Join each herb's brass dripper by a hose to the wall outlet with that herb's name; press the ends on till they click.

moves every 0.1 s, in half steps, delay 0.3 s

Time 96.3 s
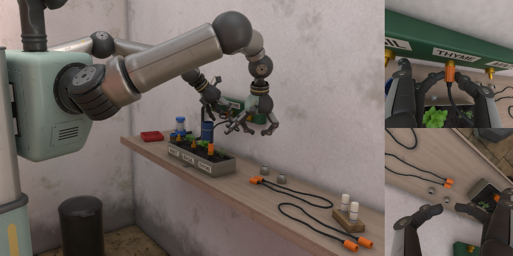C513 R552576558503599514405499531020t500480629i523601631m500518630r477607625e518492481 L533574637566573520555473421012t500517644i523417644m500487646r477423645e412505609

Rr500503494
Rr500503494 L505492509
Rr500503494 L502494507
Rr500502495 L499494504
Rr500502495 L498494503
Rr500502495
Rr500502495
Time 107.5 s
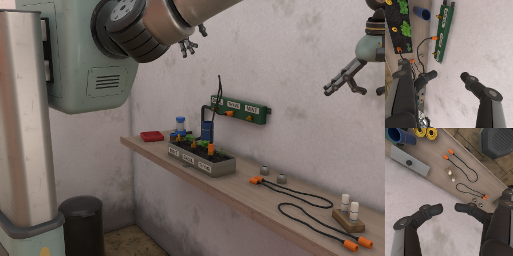C513 R605530481506599513403503525020t500480629i523601630m500518630r477601631e545453423 L503499625566573518553437557046t500533645i523417644m500469646r477423645e381454612

R494544521496446486500e515536504
R495544519494448488500e512532507
R495542519494448488500e512528510
R495542519494448488500e511526509
R493546518494448488500e511528509
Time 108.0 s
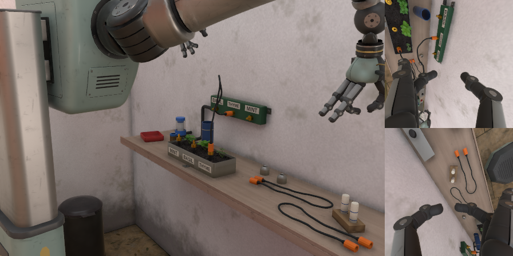C513 R605543487510599513404513475020t500480629i523601630m500518630r477601631e549461422 L503499625566573518553437557046t500533645i523417644m500469646r477423645e381454612

R493544518494448488500e511528512
R493544518494448488500e510526510
R495544519494450488500e510524516
R495542519492450488500e509522517
R495544519492448488500e511528522
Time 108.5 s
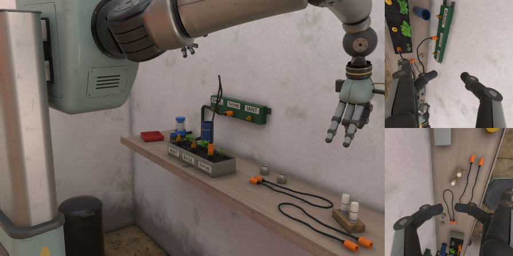C513 R604556492514598513430519431020t500480629i523601630m500518630r477601631e552469423 L503499625566573518553437557046t500533645i523417644m500469646r477423645e381454612

R494546521492446488500
R495544519491448485500
R495542519491448485500
R493544518490448487500e508524525
R495544519490450487500e508534519
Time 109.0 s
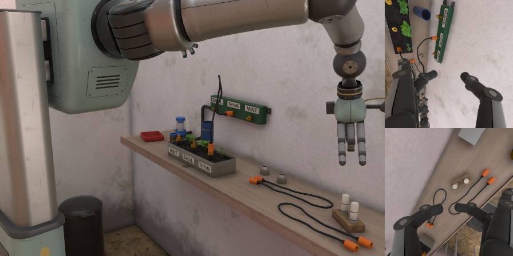C513 R604569498518597514475518405020t500480629i523601630m500518630r477601631e554475427 L503499625566573518553437557046t500533645i523417644m500469646r477423645e381454612

R495546519489450488500e507532521
R495544519489448488500
R495544519487448487500
R495542522488450486500
R494540526490450487500
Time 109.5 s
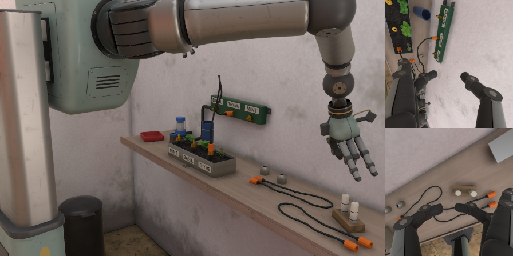C513 R603581503522596514525509403020t500480629i523601630m500518630r477601631e556482432 L503499625566573518553437557046t500533645i523417644m500469646r477423645e381454612

R493542525487450487500
R493544528487452487500
R492548532489456488500
R494550533491468493500
R494548533495482496500
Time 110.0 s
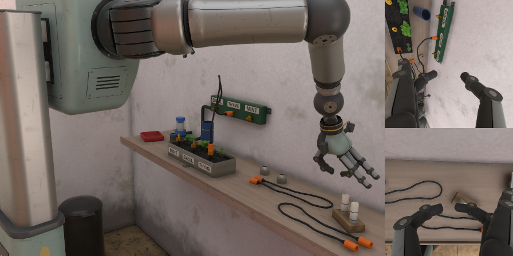C513 R602595511527595515571491430020t500480629i523601630m500518630r477601631e557486443 L503499625566573518553437557046t500533645i523417644m500469646r477423645e381454612

R494532523500492497500
R495516509
hold
R498498499500500500500
hold
